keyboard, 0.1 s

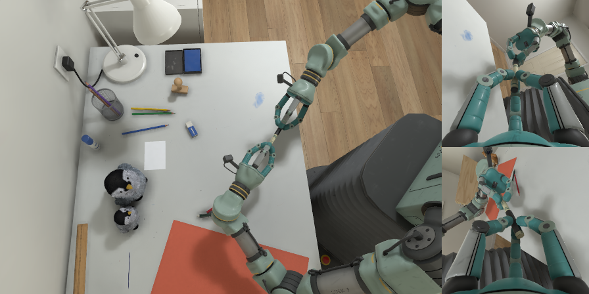R 215 827 347, -49 44 -75, 24 90 37, 9, tips 0 -13 146, 10 5 146, -11 7 147. L 164 828 269, 56 3 83, 1 -100 2, 5, tips 0 9 145, 9 -5 146, -11 -6 146. Camera 962, 2 95 31, 100 -2 0

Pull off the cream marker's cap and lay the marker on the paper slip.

R> d3 w4 x9 thumb 0 2 -1 index -2 -1 -3 middle 2 -1 -2 L> z8
